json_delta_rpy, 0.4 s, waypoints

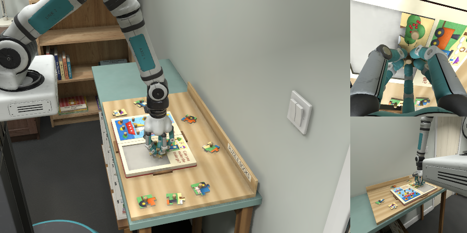R 492 -83 52, 0 0 -100, 73 -68 0, 20, tips 0 -18 147, 17 -5 146, 10 15 146, -11 14 147, -17 -5 146. Base. Camera 228 -1215 911, 24 82 -53, 96 -27 1

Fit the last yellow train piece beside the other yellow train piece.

{"arm": {"position": {"x": 0.0, "y": 0.0, "z": 16.0}, "rotation": {"roll": -0.1, "pitch": 0.2, "yaw": -0.4}, "grip": 0.15, "thumb": {"thumb_x": 0.0, "thumb_y": -1.1, "thumb_z": 0.2}, "index": {"index_x": 0.8, "index_y": -0.3, "index_z": -0.2}, "middle": {"middle_x": 1.2, "middle_y": 1.5, "middle_z": 0.3}, "ring": {"ring_x": -0.3, "ring_y": 0.8, "ring_z": -0.2}, "little": {"little_x": -2.0, "little_y": -0.6, "little_z": 0.4}}, "base": {"forward": -0.2, "left": -0.3, "turn_left": 0.0}}
